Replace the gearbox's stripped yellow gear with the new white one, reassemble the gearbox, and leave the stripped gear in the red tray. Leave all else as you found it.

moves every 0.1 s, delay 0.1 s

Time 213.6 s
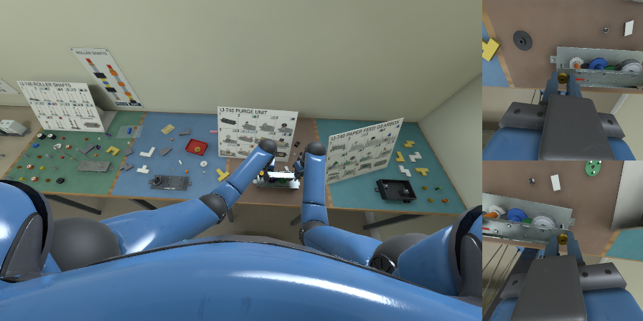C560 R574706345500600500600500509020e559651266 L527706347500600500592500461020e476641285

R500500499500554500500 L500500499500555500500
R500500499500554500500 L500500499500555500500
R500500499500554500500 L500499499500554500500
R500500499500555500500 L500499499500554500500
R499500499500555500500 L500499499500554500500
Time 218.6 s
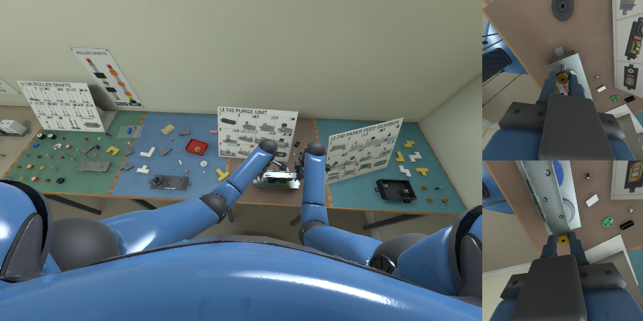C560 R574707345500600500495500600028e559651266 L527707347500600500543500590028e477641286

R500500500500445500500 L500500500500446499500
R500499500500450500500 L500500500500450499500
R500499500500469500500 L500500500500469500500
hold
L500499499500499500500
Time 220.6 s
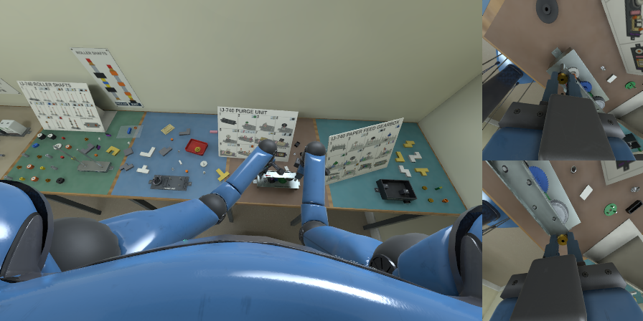C560 R574707345500600500560500580020e559651266 L527707347500600500591500542020e476641285

R500500499500554500500 L500500499500554500500
R500500499500555500500 L500500500500554500500
R500500498500554500500 L500500500500554500500
R500500498500554500500 L500499500501555500500
R500500498500555500500 L500499499501555500500
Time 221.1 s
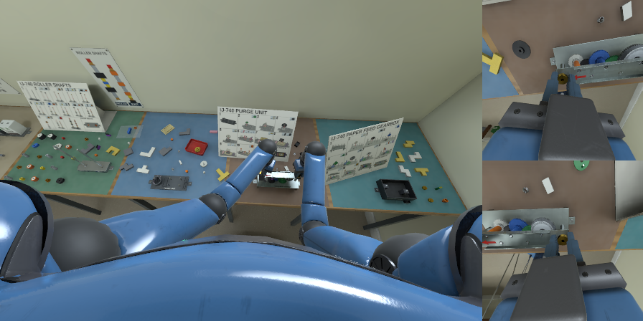C560 R574707345500600500599500488020e559651266 L527707347500600500582500442020e476641285

R500500498500554500500 L500499499500554501500
R499500498500554500500 L500499499500554501500
R499500498500554501500 L500499499500554500500
R499499498500554501500 L500499499500554500500
R499499499500554501500 L500499499500554500500
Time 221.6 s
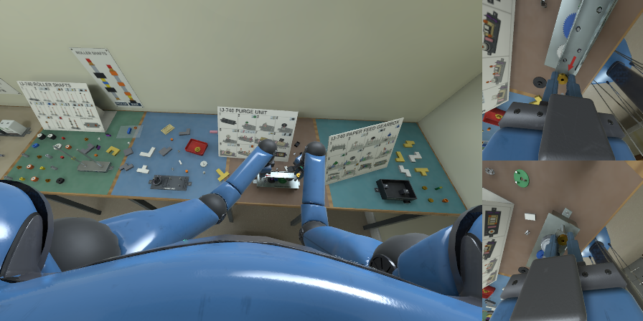C560 R574707345500600500549500413020e558651266 L527707347500600500502500400020e476641285

R499499499500554501500 L500499499500554500500
R499499499500554500500 L500499499500554500500
R499499499500554500500 L500499499500555500500
R499499499500555500500 L500499499500555500500
R499499499500555500500 L500499499500554500500
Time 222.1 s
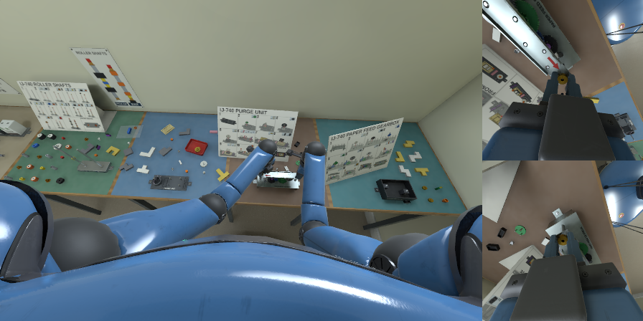C560 R574707344500600500440500420020e558651266 L527707347500600500409500458020e476641285

R499499499500554500500 L500499499500554500500
R499499500500554500500 L500499499500554500500
R499499500501550500500 L500499499500550500500
R499499500501531500500 L500499499500531500500
L500499499500511500500
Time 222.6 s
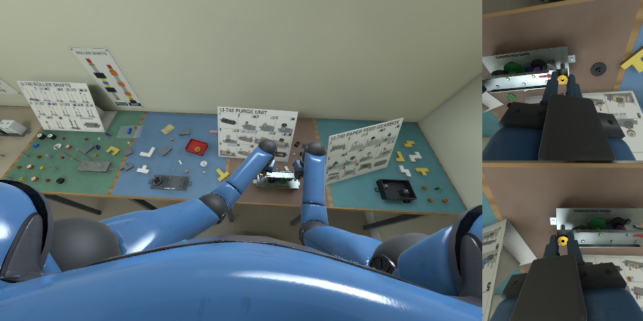C560 R574707344500600500400500495020e558651266 L527707347500600500410500543020e476641285

R500499500500502500500
hold
hold
R500499500500499500510 L500499499500499500510
R500499500500499500508 L500499499500499500508
hold
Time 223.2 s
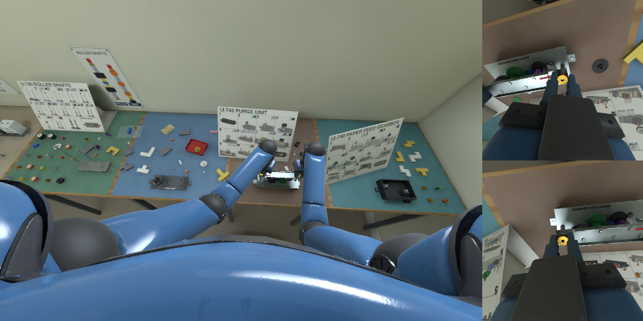C560 R574707344500600500400500497020e559651266 L527707347500600500411500545020e476641285

hold
L500499499500500500500
hold
R500500499500497500500 L500500500500496500500
R500500500500478500500 L499500500500477500500
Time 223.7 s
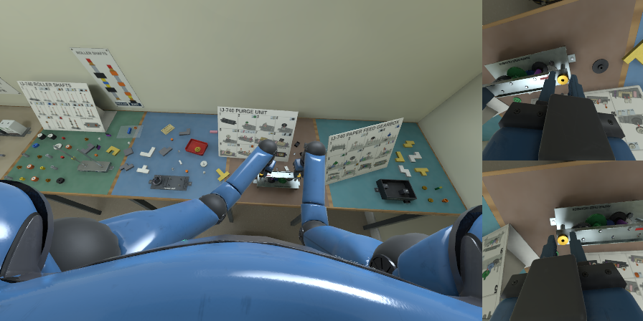C560 R574707345500600500400500496028e559651266 L527707347500600500410500544028e476641286

R500500500500457500500 L499500500500457500500
R499500500500448500500 L500500500500449500500
R499500499500447500500 L500500500500447500500
R500499499500447500500 L500499500500447500500
R500499500500447500500 L500500500500447500500
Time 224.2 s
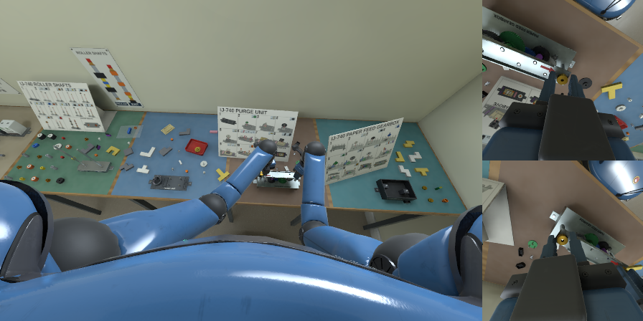C560 R574707344500600500437500423028e559651266 L527707347500600500407500462028e476641286

R500500500500447500500 L500500500500447500500
R500500500500447500500 L500500500500447500500
R500500500500447500500 L500499500500447500500
R500500500500448500500 L500499500500447500500
R500500500500447500500 L500500499500447500500
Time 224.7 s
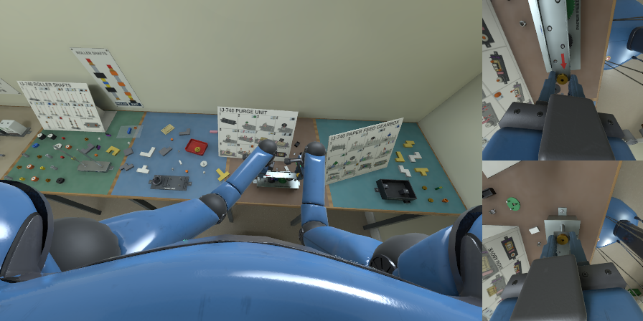C560 R574707345500600500533500406028e559651266 L527707347500600500484500401028e477641286

R500499499500447500500 L500500499500447500500
R500499499499447500500 L500500500500447500500
R500500500499447500500 L500500500500447500500
R500500501500447500500 L500500500500447500500
R500500500500447500500 L500500500500448500500
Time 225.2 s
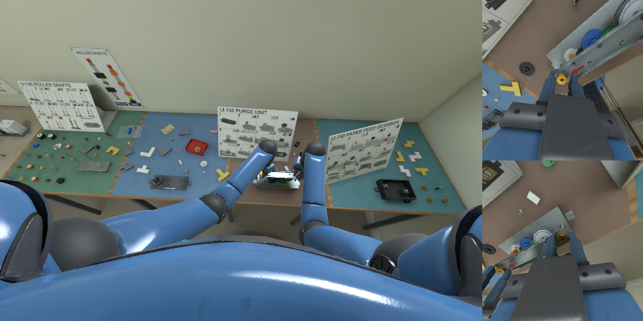C560 R574707345500600500598500479028e559651266 L527707347500600500576500435028e477641286

R500499499500447500500 L500500500500447500500
R500499500500447500500 L500499500500447500500
R500500500500447500500 L500499500501447500500
R500500500500447500500 L500500500501447500500
R500500500500448500500 L500500499500447499500
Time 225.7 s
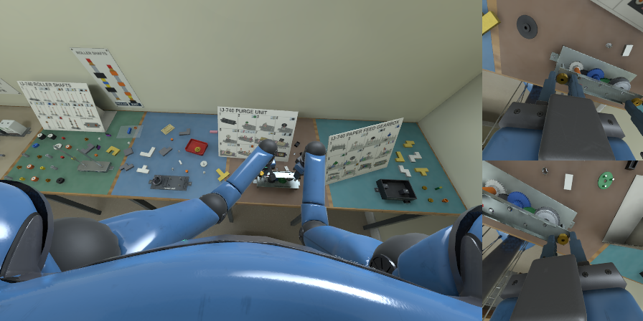C560 R574707345500600500569500572028e559651266 L527707347499600500595500531028e477641286

R500500500500448500500 L499500500500447499500
R500499500500447500500 L499500500500447500500
R500499499500447500500 L500500500500447500500
R500500500501447500500 L500500499500447500500
R500500500500451500500 L500500499500451500500
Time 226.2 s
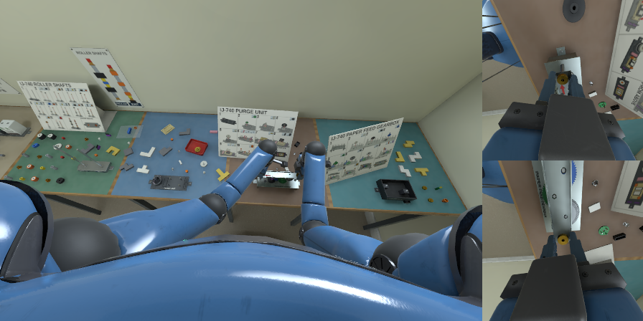C560 R574707345500600500485500599028e559651266 L527707347500600500533500594028e477641286

R500499499500469500500 L500500500500470500500
L500499500500490500500
R500500500 L500499500
R500500500500500500472 L500500500500500500472
hold
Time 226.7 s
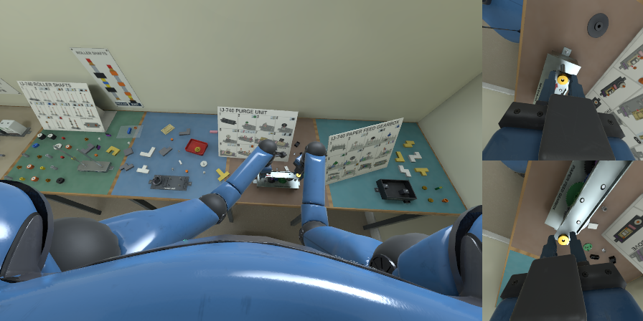C560 R574707345500600500441500581028e559651266 L527707347500600500486500599028e477641286

hold
hold
hold
hold
R500500499500504500500 L500499499500504500500
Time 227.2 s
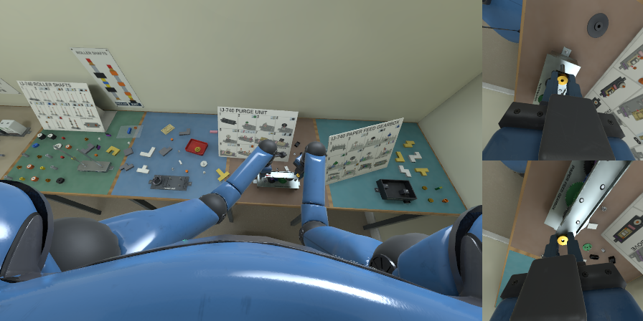C560 R574707345500600500441500581020e559651266 L527707347500600500486500599020e477641286

R500500499500523500500 L500499499500523500500
R500500499500543500500 L500499499500543500500
R500500499500551500500 L500499499500551500500
R500500499500553500500 L500499499500553500500
R500500499500553500500 L500499499500553500500
